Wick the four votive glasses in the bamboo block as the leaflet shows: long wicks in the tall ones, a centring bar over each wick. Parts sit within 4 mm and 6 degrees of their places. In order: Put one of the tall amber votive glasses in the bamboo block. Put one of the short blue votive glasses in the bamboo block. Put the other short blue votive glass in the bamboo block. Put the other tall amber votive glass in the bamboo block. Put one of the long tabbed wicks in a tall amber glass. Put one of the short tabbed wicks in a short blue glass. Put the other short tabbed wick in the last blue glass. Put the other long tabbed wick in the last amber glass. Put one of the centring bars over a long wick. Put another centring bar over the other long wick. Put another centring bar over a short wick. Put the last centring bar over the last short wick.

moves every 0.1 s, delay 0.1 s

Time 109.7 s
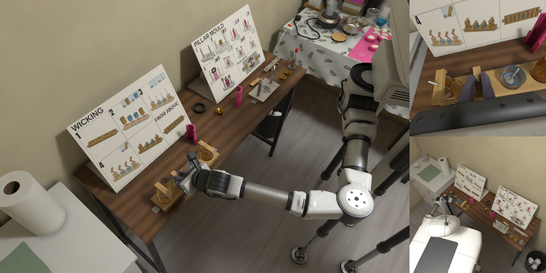C552 R474721381442565548564500577017e596676332

hold
R500498500
R500491500
R500481501
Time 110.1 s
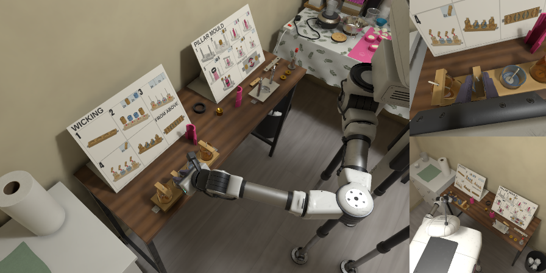C552 R474721381442566548564500577023e596675332

R501473502
R503468505e501478498
R508471513499500499500
R513475522498500498500
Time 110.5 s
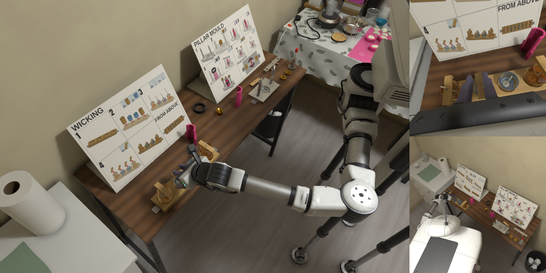C552 R475709383442566548564500577022e596666331

R519480533497500496500
R525484541496500494500
R528489545495500493500
R528492546494500493500
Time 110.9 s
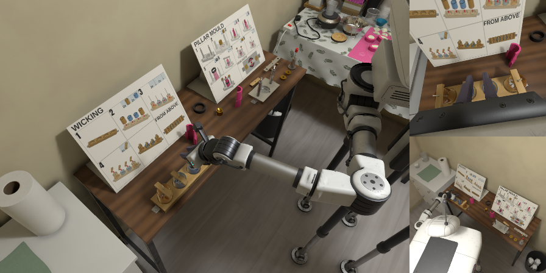C552 R484701398447573544563500577022e596649332

R528494547494500493500
R529495548495500493500
R529497548495500493500e482482513
R530498548495500493500e477498511
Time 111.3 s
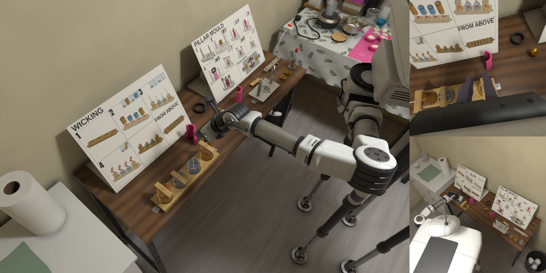C552 R497698418454581537563500578022e590635338

R529499547495500493500e472503513
R529499547495500493500e468505516
R529499548495500493500e465498523
R530500548495500493500e462498528
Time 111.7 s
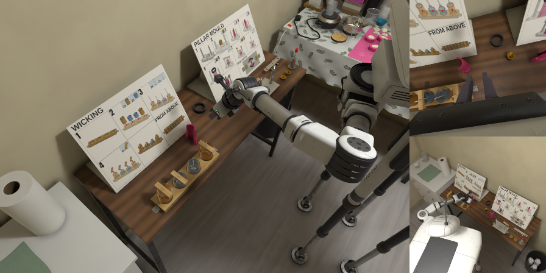C552 R510698439463588530563500578022e576635346

R530501548495500493500e460500532
R529501547495499493500e461497536
R530501547494500493500e459503541
R530501547494500492500e461502545
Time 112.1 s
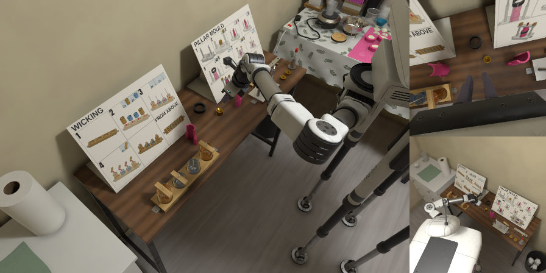C552 R523698459472593522562501578022e559635361

R530501548495500492500e466495550
R530501548495500493500e468500552
R530501547495500493500e469510555
R529501547495500493500e475506558
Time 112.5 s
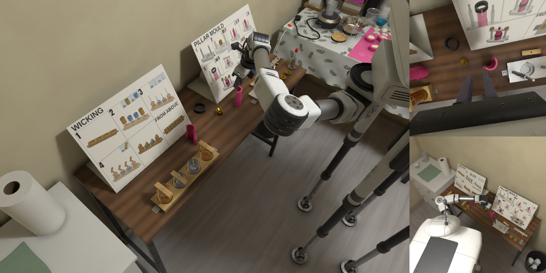C552 R536699479482597514562500578022e545636384

R529502547495499493500e482499560
R530502547495499493500e487498561
R531501547495500493500e491500561
R530502546495500494500
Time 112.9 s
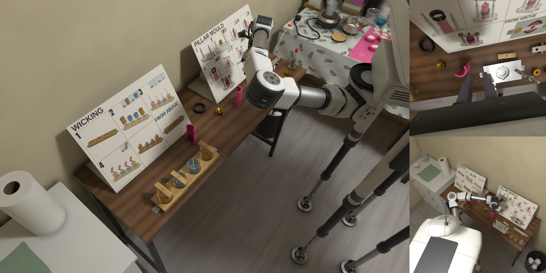C552 R549699500493600505561500579022e538636411

R527503543496500495500
R523504537498500496500
R516504527
R510504516500500499500
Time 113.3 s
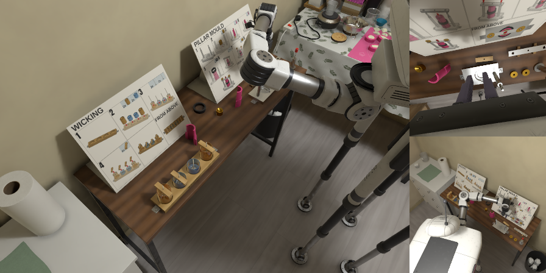C552 R560701517500600500561501579022e539637430

R504502508
R501501503
hold
hold
